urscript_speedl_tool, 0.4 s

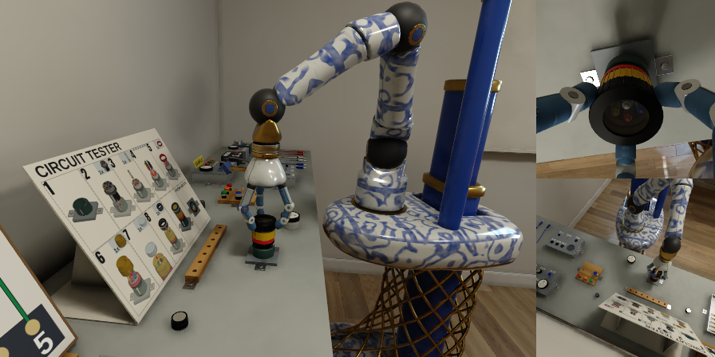R -2 297 643, 0 100 -1, 74 1 67, 50, tips 0 -33 146, 28 17 146, -29 17 146. Base. Camera 390, 1 29 96, 100 -3 0

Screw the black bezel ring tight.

speedl(in_tool([0.000, -0.001, -0.001, 0.01, 0.00, 0.46]), a=5)
rq_move(158)
set_thumb([0.000, -0.052, 0.018])
set_index([0.059, 0.033, 0.025])
set_middle([-0.061, 0.043, 0.027])
set_base([0.000, 0.000, 0.000])
